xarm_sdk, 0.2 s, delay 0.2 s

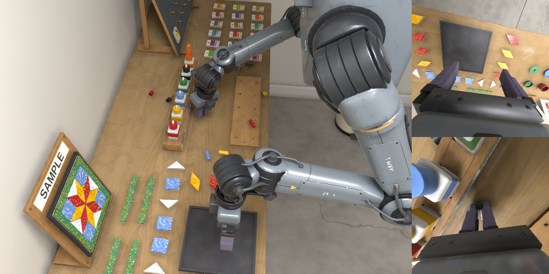R 359 -287 15, 15 -15 -98, -71 -70 0, 15. L 220 290 209, 0 0 -100, 0 100 0, 94. Base. Camera 218 822 1119, 7 -67 -74, -99 -11 0
right.set_servo_cartesian([359.4, -287.2, 14.9, -179.8, -12.2, -45.3])
right.set_gripper_position(134)
left.set_servo_cartesian([220.3, 290.0, 208.7, -180.0, 0.0, -180.0])
left.set_gripper_position(850)
base.move(0.0, 0.0, 0.0)

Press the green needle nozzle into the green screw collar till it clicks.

right.set_servo_cartesian([359.5, -287.0, 59.1, -179.9, -12.1, -51.3])
right.set_gripper_position(0)
